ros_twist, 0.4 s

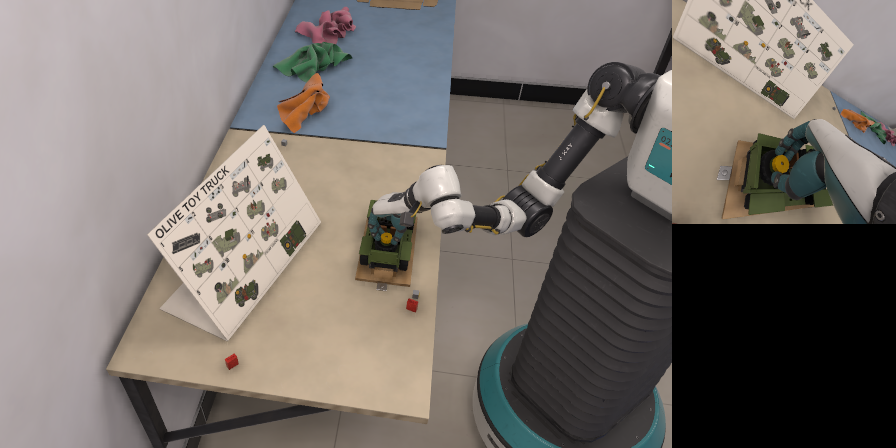R 497 -354 889, 0 0 -100, 36 -93 0, 22, tips 14 28 124, 24 65 125, 6 64 125, -10 40 62, -22 40 56. Base. Camera 1146 373 1877, -41 -59 -70, -82 58 -1

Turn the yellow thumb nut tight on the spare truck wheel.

twist: {linear: {x: 0.001, y: -0.002, z: 0.001}, angular: {x: -0.01, y: -0.01, z: 1.26}}
gripper: {position: 0.026}
thumb: {thumb_x: 0.002, thumb_y: -0.002, thumb_z: 0.000}
index: {index_x: 0.000, index_y: 0.000, index_z: 0.000}
middle: {middle_x: 0.000, middle_y: 0.003, middle_z: 0.000}
ring: {ring_x: 0.000, ring_y: 0.000, ring_z: 0.000}
little: {little_x: 0.000, little_y: 0.000, little_z: 0.000}
cmd_vel: {linear: {x: 0.000, y: 0.000}, angular: {z: 0.000}}
